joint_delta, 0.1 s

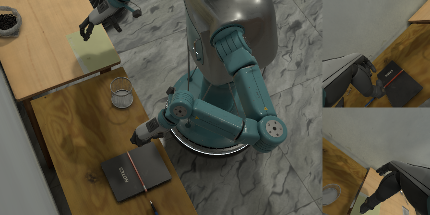R joints 128 10 -84 103 -103 97 -89, 503 27 316, 0 0 -100, 100 0 0, 96, tips 15 -12 123, 21 106 124, 4 106 125. L joints -17 79 46 132 69 -77 40, 453 403 195, -1 0 -100, -100 -9 1, 16, tips 17 -24 107, 17 -66 108, 6 -44 74. Torso joints 161. Camera 672 1154 1757, -16 -48 -86, -96 29 2

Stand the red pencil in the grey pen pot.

L461589394478409621623494t500496500i500501499m500500500
